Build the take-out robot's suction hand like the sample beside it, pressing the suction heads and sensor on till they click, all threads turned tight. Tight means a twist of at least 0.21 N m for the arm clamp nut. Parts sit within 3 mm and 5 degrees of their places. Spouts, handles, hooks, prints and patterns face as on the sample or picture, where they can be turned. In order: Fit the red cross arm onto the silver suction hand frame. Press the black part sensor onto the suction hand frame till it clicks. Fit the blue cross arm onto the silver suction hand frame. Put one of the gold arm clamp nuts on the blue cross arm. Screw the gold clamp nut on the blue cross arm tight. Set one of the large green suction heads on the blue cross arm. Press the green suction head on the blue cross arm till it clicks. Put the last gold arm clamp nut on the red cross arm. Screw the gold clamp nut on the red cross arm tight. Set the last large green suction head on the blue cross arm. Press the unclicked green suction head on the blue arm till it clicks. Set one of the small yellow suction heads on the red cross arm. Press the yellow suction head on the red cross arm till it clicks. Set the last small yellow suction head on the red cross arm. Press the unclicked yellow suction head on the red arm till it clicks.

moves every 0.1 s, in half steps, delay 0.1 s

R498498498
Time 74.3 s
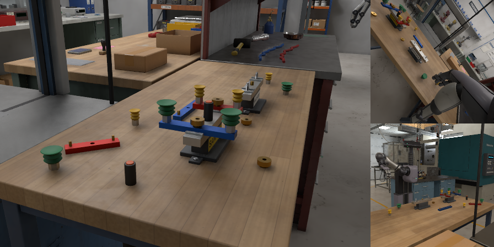C521 R637516506500600500404500528080t513490603i518589604m503590605r489590602e709469446

B503501500
B510505500
B520511500
R491500495 B531517501
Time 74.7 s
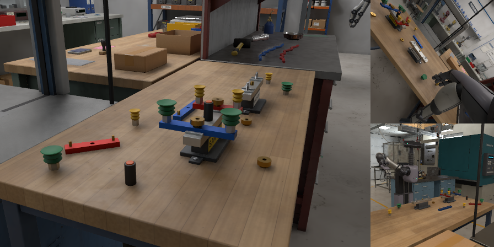C521 R633516506499600500404499528080t513490603i518589604m503590605r489590602e704469446

B540521501
B547524501
B552527501
B556530501
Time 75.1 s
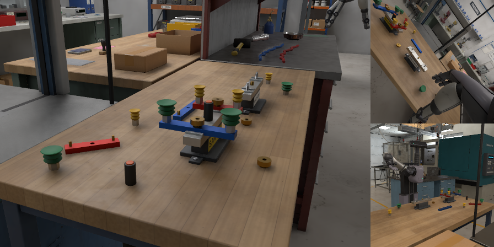C521 R610516501500600500404500528080t513490603i518589604m503590605r489590602e682469441

B558531500
B558530501
B556529501
B552527501
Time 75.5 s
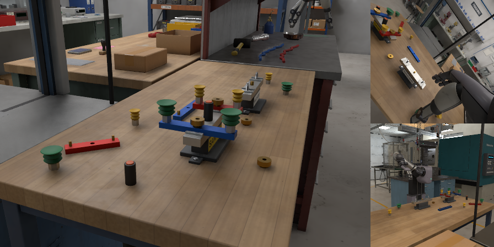C521 R578516494500600500404500528080t513490603i518589604m503590605r489590602e654469436

B546524501
B539521501
B531517500
B522511500
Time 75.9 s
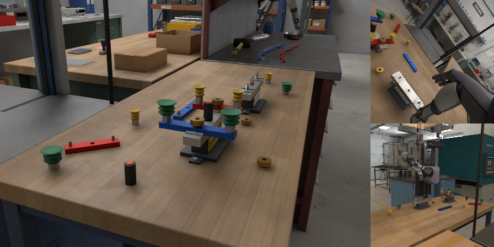C521 R561516491500600500404500528080t513490603i518589604m503590605r489590602e634469432

B511506500
hold
hold
hold
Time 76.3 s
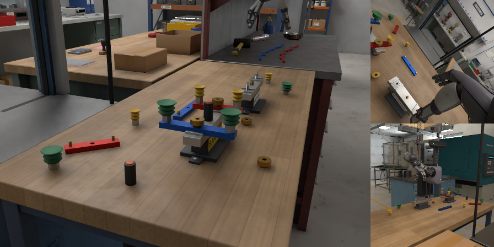C521 R559516490500600500404500528080t513490603i518589604m503590605r489590602e631469431

hold
hold
hold
hold
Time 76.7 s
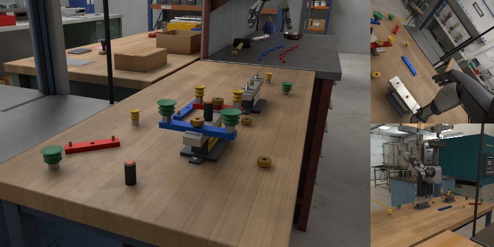C521 R558516490500600500404500527080t513490603i518589604m503590605r489590602e631469431

hold
hold
Ri501500500r500493501
Rm501500500r500468497
Ri502500500m502500500r501447476
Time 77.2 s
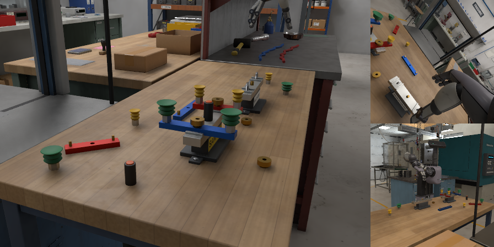C521 R558516490500600500404500528080t513490603i518589604m503590605r489586603e631469431

Rr502453458
Rr502474460
hold
hold
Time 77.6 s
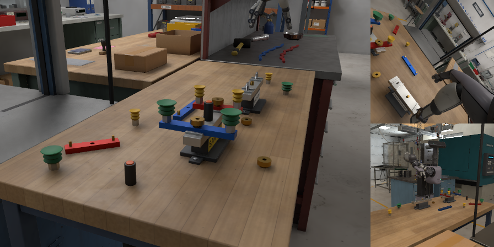C521 R558516490500600500404500528080t513490603i520589604m505590605r491533563e631469431

Rr500500495
hold
R500504500502498500500
R503510504504492499500
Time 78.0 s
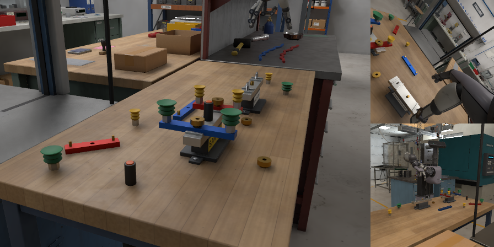C521 R558516490500600500404500527080t513489603i520589604m505590605r492533556e631469431

R503520508506486499500
R506530511508478499500
R505542515512472498500
R505556517516464497500
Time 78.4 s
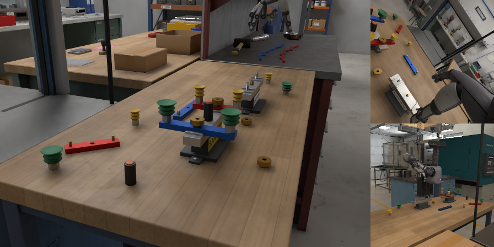C521 R559521492500600504402500517080t513489603i520589604m505590605r492533556e632473433

R501568518520456497500
R495578519524446496500
R485588517528438495500
R474596515532430497500
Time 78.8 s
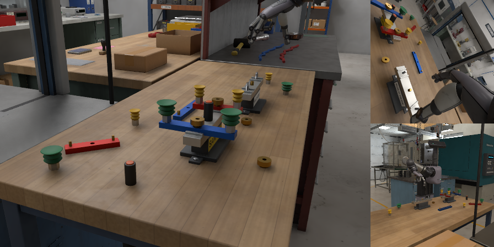C521 R560530495500599514400500495080t513489603i520589604m505590605r492533556e632483439

R459602509534420496500e474584549
R444604504540412497500e464588551
R424604497544404498500e454592549
R407600488549396502500e439586547
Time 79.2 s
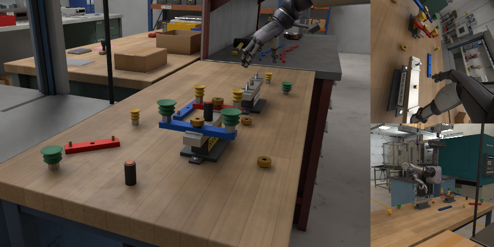C521 R553547498491595531412507453080t513489603i520589604m505590605r492533556e627496447

R386592477553386503500e425582545
R371582467558378506500
R354568456563372510500
R344554444567366511500
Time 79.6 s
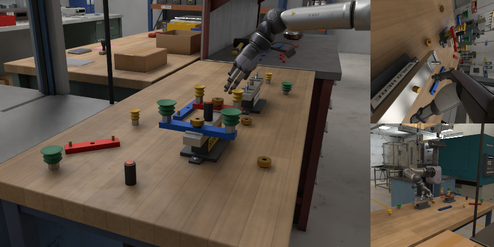C521 R531563494460581543462528412080t513489603i520589604m505590605r492533556e614508453

R336540429571360510500
R329526414575352509500
R326514396577346509500e361514504
R328512375578338505500e351490493
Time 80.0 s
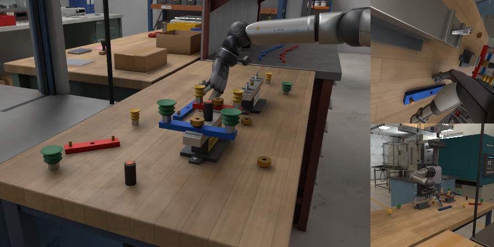C521 R505566481426563525528562426080t513489603i518581606m505590605r492533556e594514456

R330512361579334501500i503509497e348476477
R342510349583332496500i503514496e344474466
R359508344582336492500i503517495m500505500
R380506344579340488500i502518494m500507499e362464441
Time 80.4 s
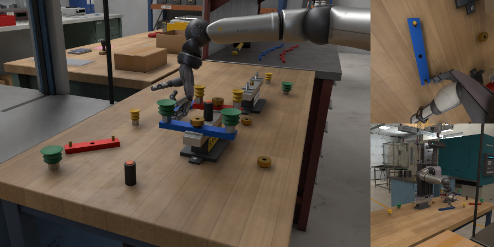C521 R483565460422561485562578493080t513489603i520580606m506584606r492533556e570510451

R398502353577348485500i501517493m500508499e373460433
R414496367572358482500i500514494m500508499e386456426
R427486381570368480500i499506497e404460425
R442474398568380480500i498496502e420456426
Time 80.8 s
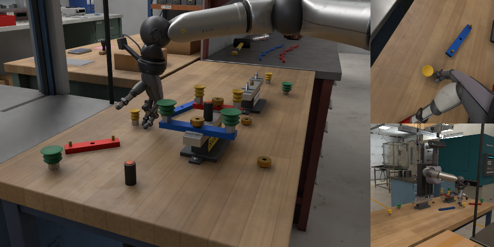C521 R468565437453579461540559570080t513489603i522598600m506592605r492533556e551503440

R456464412565394479500i498492504m499499500e433458428
R465460427563406479500i499492504m500497500e445454430
R471460438557420480500m500496501
R475464449552432481500i500497501
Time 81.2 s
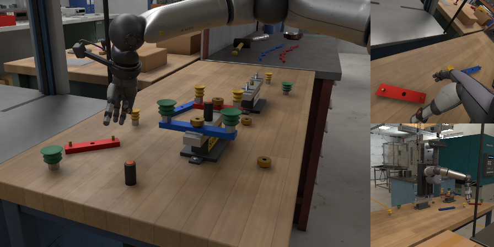C521 R461561424484595474494525597080t513489603i520591603m505592605r492533556e541497429

R479468459544446482500m500499500
R484472468536458486500
R490478477527472489500
R494484487517482493500
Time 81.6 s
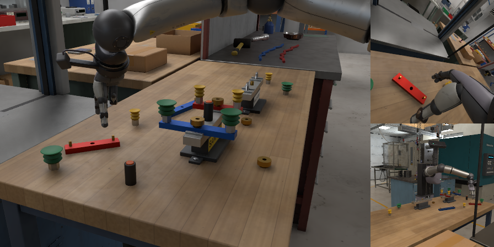C521 R458556418498600495466504594080t513489603i520589604m505590605r492533556e537493422

hold
hold
R501498496
hold
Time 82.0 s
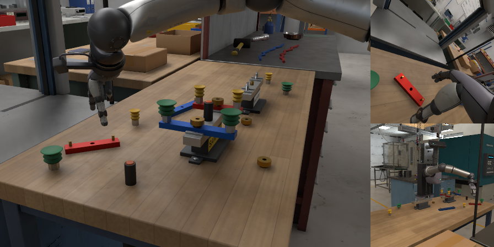C521 R458555417501600500461500592080t513489603i520589604m505590605r492533556e537493421

hold
R502498498
hold
hold
R504496497
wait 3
R496508499t500502500i500498501m500498500
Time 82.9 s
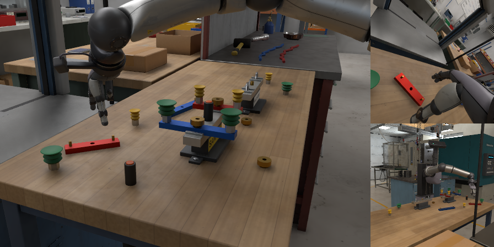C521 R458555417500600500461500592080t513489603i520589604m505590605r492533556e537492421

R492516501t500510501i500485501m500489500
R488526502t500511501i500484501m500487500
R486528502t500515500i500487500m500487500
R484528503500502502500t500513500i500489500m500488500
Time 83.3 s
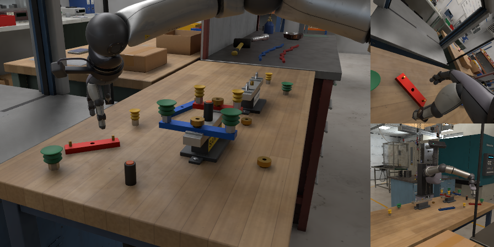C521 R456558418500600500461500592062t513501604i520574605m505578605r492533556e535495419

R484528503t500512500i500494500m500488500
R486528502t500507500i500495500m500495500
R488530502t500504500i500497500m500495500
R490530502t501511499i500494499m500496499r500501499
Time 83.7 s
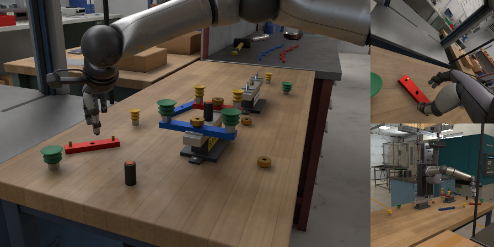C521 R453564418500600500462500593042t513512604i520566605m505568605r492533556e533498417

R492532501t500501500i500499500m500497500
R494532501t501511498i500494499m500495499
R496532501t499496501i500502501m500501501
R498532498
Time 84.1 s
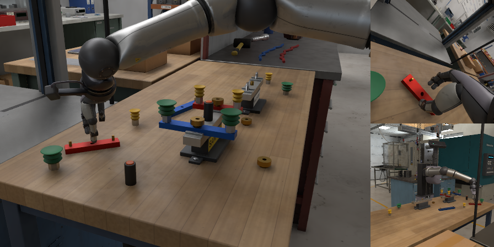C521 R452569419500600500462500593031t513519604i520562605m505564604r492534555e532502416

R498530498m500502501
R500522498t500497500i500501500
hold
hold
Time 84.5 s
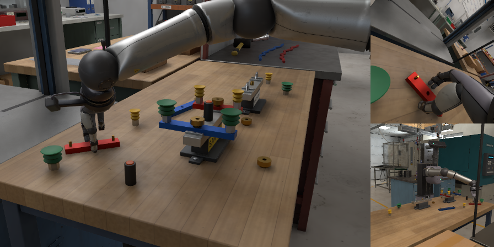C521 R452573419500600500462500593039t512513605i520565606m505566605r492534555e531504415

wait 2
Rt500509500i500491500m500491500
Rt500512500i500488500m500488500
Rt500512500i500488500m500487500
Rt500503499i500498499m500498499
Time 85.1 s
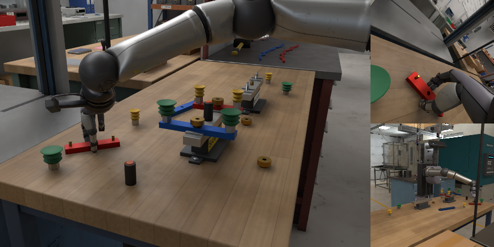C521 R452573419500600500462500593023t513521605i520557606m505557606r492534555e531505415

Rt501509497i499496498m500497498r500500499
Rt502518494i499492497m499493496r500500498
Rt502522493i499490497m499490496
Rt502520493i499489497r500500498
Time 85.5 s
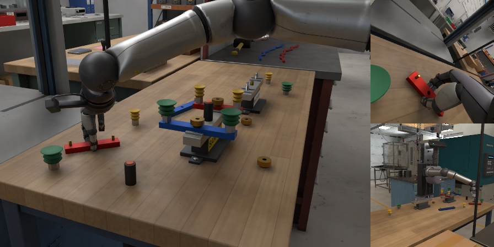C521 R452573419500600500462500593019t513524604i520555605m505556605r492534554e531505415

Rt502520493i498489497m500490496r500500498
Rr500500498
Ri498488497r500500498
hold
R504494497r500500498
R504476499
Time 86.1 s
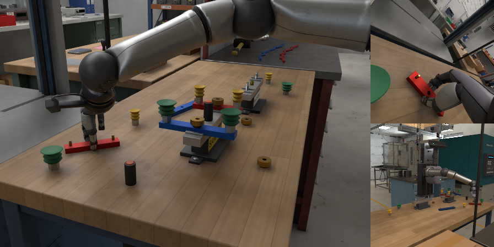C521 R452573419500600500462500593018t513524604i519555605m505555605r492534551e531505415

R509454503
R526432520500506500500r500501498
R549418538500512500500
R574422562500520500500
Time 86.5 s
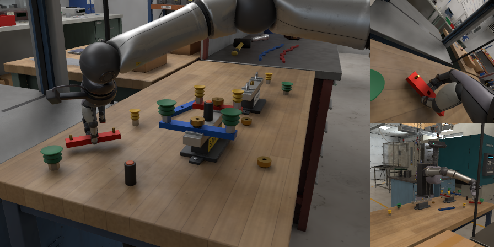C521 R455564422500600500464500593018t513524604i519555605m505555605r492535548e534499419

R595436579500522500500
R607454591500524500500r500501499
R614468596500524498500
R616476596500524498500
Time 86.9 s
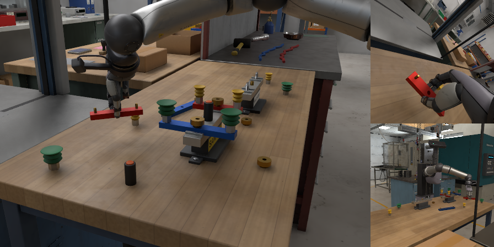C521 R468556434499600500475500597018t513524604i519555605m505555605r492536547e547490433

R618480595500524498500
R618482595500526500500
R618484595500526500500
R616484598500524500500
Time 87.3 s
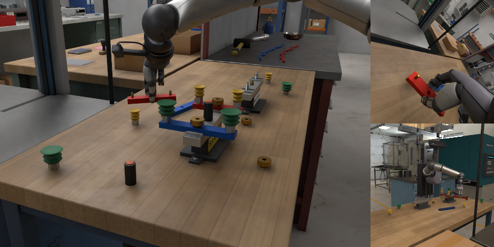C521 R486553450500600500488500599018t513524604i519555605m505555605r492536547e563488444

R616484596500524498500
R616484596500524498500e611526544
R616486596500526498500e610538538
R616486598500526500500
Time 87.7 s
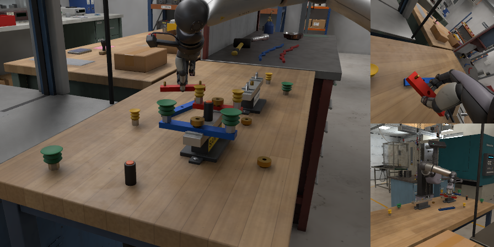C521 R504551466500600500501500600018t513524604i519555605m505555605r492536547e581491452

R616486598500524500500
R616484598500524500500
R616486596500524498500
R616486596502524498500
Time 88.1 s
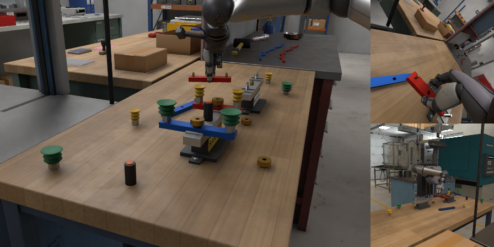C521 R523549482499600499515501599018t513524604i519555605m505555605r492536547e598500455

R616486596502524498500
R614488596502526500500t501520493
R612490594500524500500
R602492586500520500500
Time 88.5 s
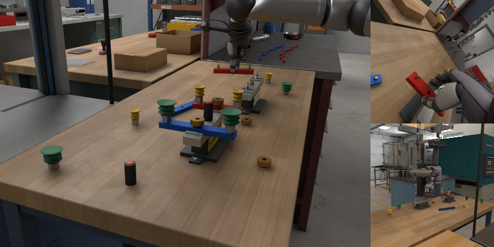C521 R543547500499600500530500595018t512524604i519555605m505555605r492536547e609511455

R590496574
R568504555
R550508540502504498500
R528508524
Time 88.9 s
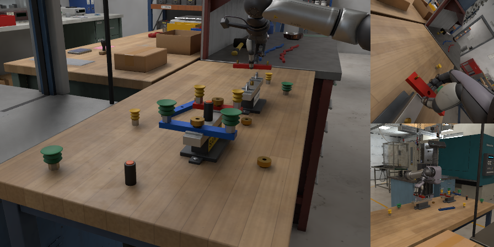C521 R554547510499600499535501594018t512524604i519555605m505555605r492536547e614517453

hold
hold
hold
hold
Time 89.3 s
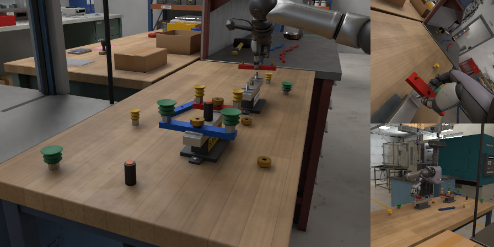C521 R557548512500600500536500593018t512524604i519555605m505555605r492536547e614518453

hold
hold
hold
R497498496
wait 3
R500498498500500502500
R499500496503502506500
R501504496505504507500
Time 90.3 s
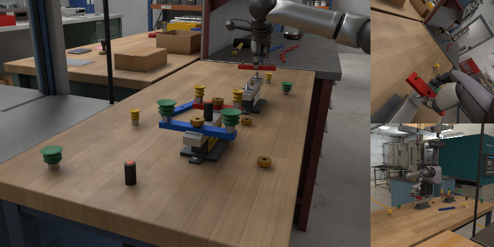C521 R557548512499600500536500593018t512524604i519555605m505555605r492536547e614518453

R501508496505504507500
R499510496
R500512498
R500514498
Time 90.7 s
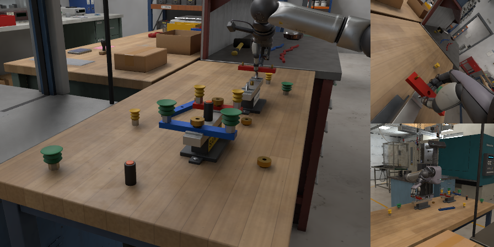C521 R557550512496600502537499593018t512524604i519555605m505555605r492536547e615520452

R500514498
R500512498
R500512498
R500512498
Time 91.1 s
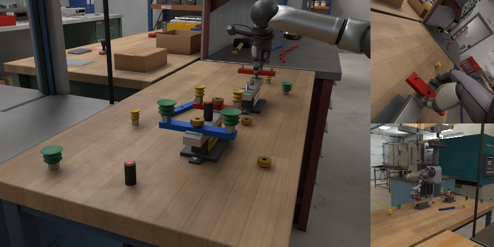C521 R557552512496600502537499593018t512524604i519555605m505555605r492536547e616521452

R499514496
R499512496
R500508498
Rt503520493i499488496m499490497
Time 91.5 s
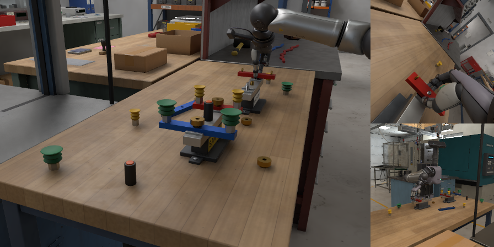C521 R557555512496600502537499593018t512524604i519555605m505555605r492536547e616521452

hold
hold
Rt503515495i499491497m500493497
Rt501505499i499497499m500497499
